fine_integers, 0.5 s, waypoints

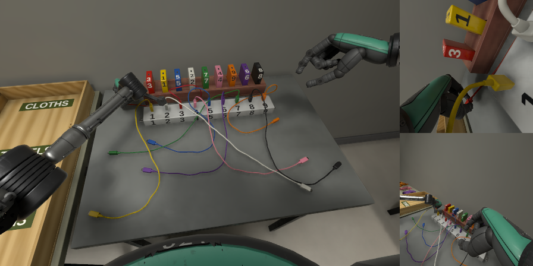R 419 -307 294, 3 58 -82, 91 32 27, 13, tips 15 27 124, 15 67 125, 6 44 74, -10 40 66, -21 39 60. L 651 206 36, 5 57 -82, -100 9 1, 0, tips 15 -36 125, 16 -57 126, 7 -44 66, -10 -42 59, -22 -41 53. Base. Head -8 52. Camera 95 -11 575, 57 -9 -82, -14 -99 1
41920,-30747,29355,-14873,-22985,-7610,1268,1507,2746,12435,1480,6666,12544,617,4362,7407,-961,3983,6646,-2133,3909,5974,65104,20579,3640,-17815,19455,5669,0,1533,-3600,12453,1581,-5711,12608,663,-4419,6616,-1026,-4186,5899,-2152,-4076,5333,0,0,0,-1402,9075

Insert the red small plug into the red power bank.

41893,-30741,29357,-14891,-22991,-7614,1272,1565,2774,12450,1509,6662,12535,575,4303,7415,-965,3976,6648,-2119,3928,5951,61804,19631,8269,-18253,19208,5475,3,1675,-4996,11990,1847,-4279,12072,663,-4446,6405,-1030,-4303,5661,-2160,-4131,5179,11,21,2,-1395,9068
